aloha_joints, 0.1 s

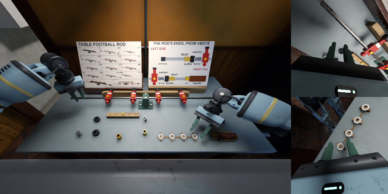R joints 74 62 -80 103 -62 86 -96, 322 -260 954, -50 47 -73, 73 68 -6, 42. L joints 82 56 -64 94 -100 100 62, 485 368 1032, 1 0 -100, 47 -88 0, 24. Torso joints 504. Base. Head 0 46. Camera 111 0 1430, 69 0 -72, 0 -100 0
[1.426, 0.981, -1.121, 1.632, -1.747, 1.742, 1.082, 0.22, 1.296, 1.090, -1.399, 1.803, -1.088, 1.501, -1.680, 0.38, 0.504, 0.000, 0.000, 0.000, -0.001, 0.807]

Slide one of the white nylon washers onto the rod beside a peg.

[1.425, 0.980, -1.122, 1.631, -1.748, 1.742, 1.082, 0.22, 1.291, 1.094, -1.421, 1.797, -1.068, 1.492, -1.800, 0.38, 0.504, 0.000, 0.000, 0.000, -0.001, 0.807]
